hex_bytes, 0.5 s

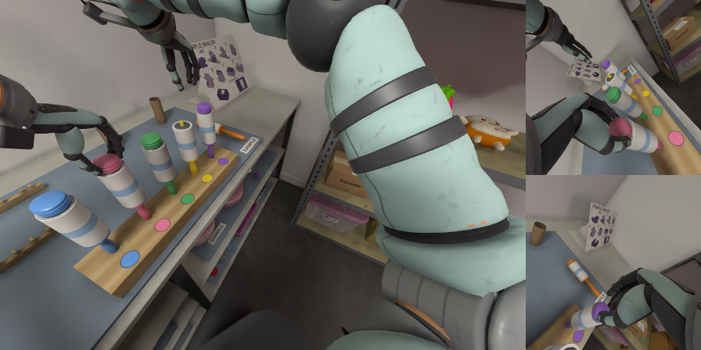R -168 178 453, 2 100 3, 34 -3 94, 27, tips 12 19 105, 18 59 105, 4 59 105. L -247 231 225, 0 100 -2, -16 -2 -99, 30, tips 14 -18 105, 18 -60 105, 3 -60 105. Base. Head -29 37. Camera 1303, 7 73 68, 100 -10 0

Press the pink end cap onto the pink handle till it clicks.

800800800800800800A9B800800800800800800800800800800800800800800800D1B800800800800800800800800800800800800800800
